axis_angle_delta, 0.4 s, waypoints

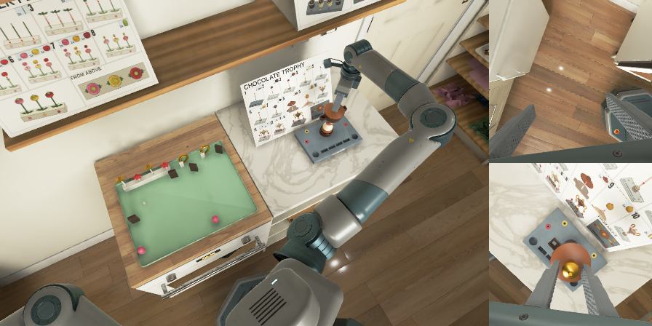R 213 -820 1097, 0 1 -100, 12 -99 -1, 40. L 560 554 1072, 0 0 -100, 0 -100 0, 128. Base. Camera 119 8 2063, 25 -38 -89, -85 -52 -2

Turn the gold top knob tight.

right position: 0.0 0.0 -0.1; rotation: 0.00 -0.01 1.00 55.1
left position: 0.0 0.0 0.0; rotation: -0.62 -0.78 -0.07 0.1
base: 0.0 0.0 0.0
